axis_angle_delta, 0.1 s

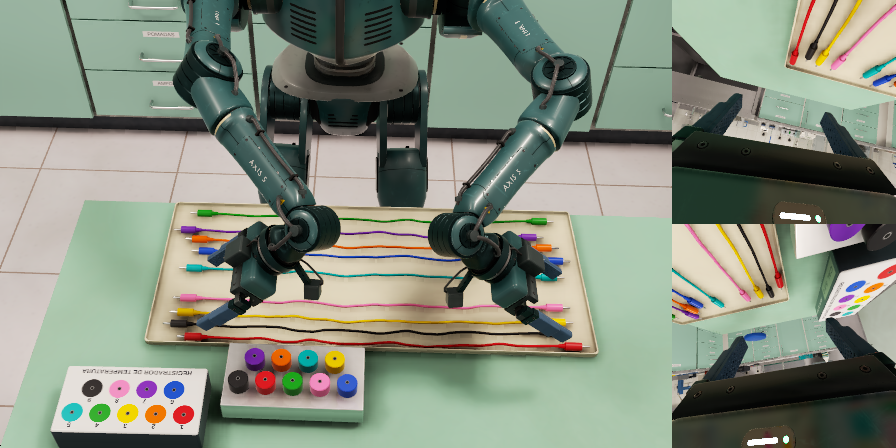R 595 -171 129, 1 -74 -68, 100 2 -1, 110. L 589 342 124, 4 78 -63, -100 2 -4, 110. Base. Camera 1357 53 1114, -68 -3 -74, -5 100 0

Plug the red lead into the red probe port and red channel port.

right position: 0.0 0.0 0.0
left position: -0.4 0.6 0.2; rotation: -0.65 0.59 0.47 3.2
